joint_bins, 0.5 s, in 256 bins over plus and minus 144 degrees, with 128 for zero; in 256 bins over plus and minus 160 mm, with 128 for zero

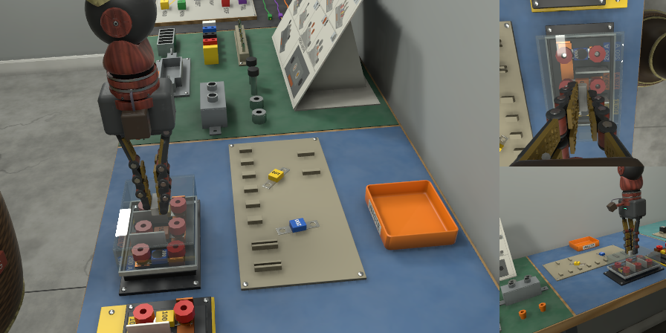R joints -11 3 41 110 0 26 88, 444 85 97, 0 0 -100, -97 -22 0, 11. Torso joints 306. Camera 696 -511 583, -15 81 -57, 99 15 -4

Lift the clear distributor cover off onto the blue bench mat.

124 125 126 129 128 132 133 0 128
